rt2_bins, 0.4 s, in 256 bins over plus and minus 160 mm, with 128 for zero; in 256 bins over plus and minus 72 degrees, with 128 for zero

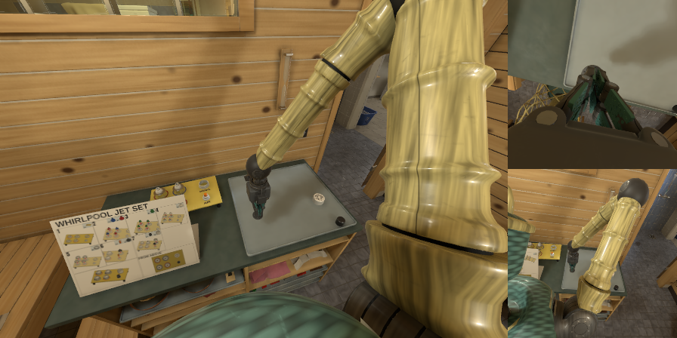R 526 -208 169, 0 0 -100, -9 -100 0, 3. Base. Head -22 40. Camera 129 -33 753, 71 -28 -64, -37 -93 0

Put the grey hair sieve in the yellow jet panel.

0 193 163 131 128 128 128 255 128 128 128 128 128
